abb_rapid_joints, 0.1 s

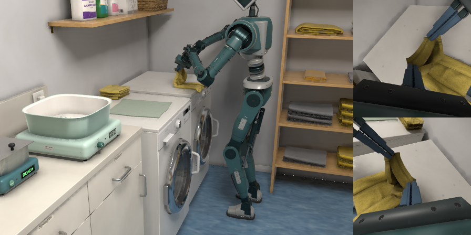R joints 77 48 -99 107 52 -33 -3, 533 -101 130, 53 50 -69, 85 -32 42, 2. L joints 33 20 -47 108 24 -70 -16, 520 9 132, 61 -41 -68, -78 -43 -44, 2. Torso joints 480. Base. Camera -423 2534 703, 33 -89 -32, -94 -35 0
T_ROB_R: MoveAbsJ [77.4,48.3,-98.6,106.7,52.5,-32.7,-2.6], vmax, fine, tool0;
T_ROB_R: g_MoveTo 2.1;
T_ROB_L: MoveAbsJ [33.5,19.7,-46.8,107.9,23.6,-69.6,-15.7], vmax, fine, tool0;
T_ROB_L: g_MoveTo 2.2;
Set_torso [479.9];
Set_base [0.0,0.0,0.0];

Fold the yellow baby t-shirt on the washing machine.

T_ROB_R: MoveAbsJ [76.9,50.3,-98.3,110.3,48.0,-32.9,-2.7], vmax, fine, tool0;
T_ROB_R: g_MoveTo 1.6;
T_ROB_L: MoveAbsJ [33.0,21.1,-48.1,110.9,22.3,-69.8,-17.1], vmax, fine, tool0;
T_ROB_L: g_MoveTo 1.5;
